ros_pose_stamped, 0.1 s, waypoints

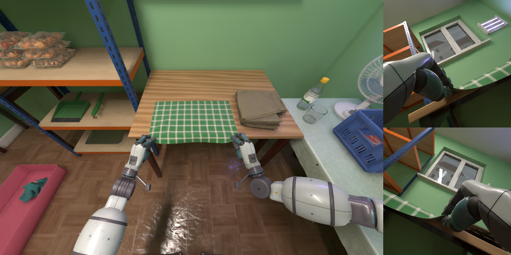R 617 -225 783, 91 25 -34, 34 8 94, 0, tips 21 44 154, 29 62 155, 3 61 155. L 607 213 781, 91 -24 -35, -34 9 -94, 0, tips 21 -50 154, 31 -65 155, 6 -60 154. Base. Head 0 52. Camera 212 0 1386, 62 0 -78, 0 -100 0
right_pose: {position: {x: 0.6165, y: -0.2251, z: 0.7832}, orientation: {x: 0.503, y: 0.648, z: 0.458, w: 0.344}}
right_gripper: {position: 0.0000}
right_thumb: {thumb_x: 0.0212, thumb_y: 0.0444, thumb_z: 0.1536}
right_index: {index_x: 0.0292, index_y: 0.0623, index_z: 0.1547}
right_middle: {middle_x: 0.0031, middle_y: 0.0611, middle_z: 0.1545}
left_pose: {position: {x: 0.6067, y: 0.2134, z: 0.7810}, orientation: {x: -0.500, y: 0.652, z: -0.453, w: 0.347}}
left_gripper: {position: 0.0000}
left_thumb: {thumb_x: 0.0208, thumb_y: -0.0505, thumb_z: 0.1536}
left_index: {index_x: 0.0313, index_y: -0.0646, index_z: 0.1554}
left_middle: {middle_x: 0.0060, middle_y: -0.0598, middle_z: 0.1539}
base: {forward: 0.0000, left: 0.0000, turn_left: 0.000}
head: {pan: 0.001, tilt: 0.899}

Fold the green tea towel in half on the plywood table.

right_pose: {position: {x: 0.6238, y: -0.2254, z: 0.8123}, orientation: {x: 0.529, y: 0.666, z: 0.424, w: 0.311}}
right_thumb: {thumb_x: 0.0255, thumb_y: 0.0823, thumb_z: 0.1361}
right_index: {index_x: 0.0285, index_y: 0.0370, index_z: 0.1421}
right_middle: {middle_x: 0.0066, middle_y: 0.0482, middle_z: 0.1472}
left_pose: {position: {x: 0.6140, y: 0.2137, z: 0.8121}, orientation: {x: -0.526, y: 0.668, z: -0.420, w: 0.316}}
left_thumb: {thumb_x: 0.0259, thumb_y: -0.0879, thumb_z: 0.1353}
left_index: {index_x: 0.0278, index_y: -0.0383, index_z: 0.1425}
left_middle: {middle_x: 0.0070, middle_y: -0.0489, middle_z: 0.1474}
base: {forward: -0.0003, left: 0.0005, turn_left: 0.000}
head: {pan: -0.015, tilt: 0.893}
